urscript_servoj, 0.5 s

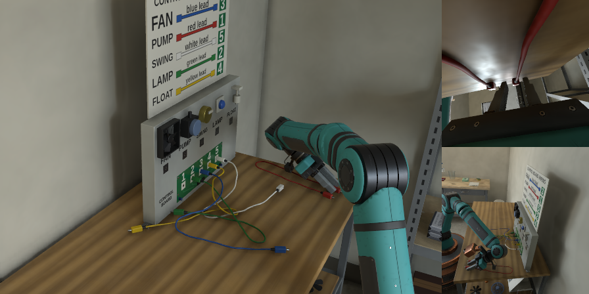R joints 34 28 82 -40 109 133, 593 -519 16, -80 -19 -57, 23 -97 0, 32. Base. Camera -67 721 778, 61 -67 -43, -73 -69 4
servoj([0.5901, 0.4906, 1.4268, -0.6933, 1.9045, 2.3221])
rq_move(181)
set_base([0.000, 0.000, 0.0000])

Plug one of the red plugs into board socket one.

servoj([0.5901, 0.4957, 1.4260, -0.7040, 1.9134, 2.3199])
rq_move(255)
set_base([0.000, 0.000, -0.0001])
